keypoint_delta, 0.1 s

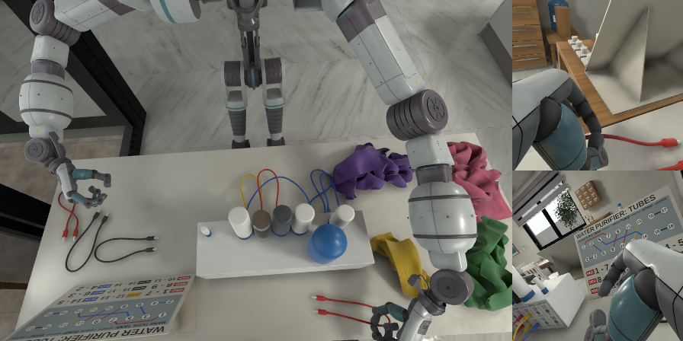R -517 788 311, 90 42 -5, 2 -17 -98, 11, tips 24 36 133, 26 81 135, 8 54 93. L 295 918 -73, -57 82 5, 10 1 100, 0, tips 25 -46 134, 28 -65 136, 9 -54 83. Base. Camera 970, -5 90 43, 100 5 0

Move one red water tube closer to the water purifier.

R500500500500501500500501500t500500500i500501500m500500500 L501458501498500501498500501t502481489i504518487m500500496 B500500500
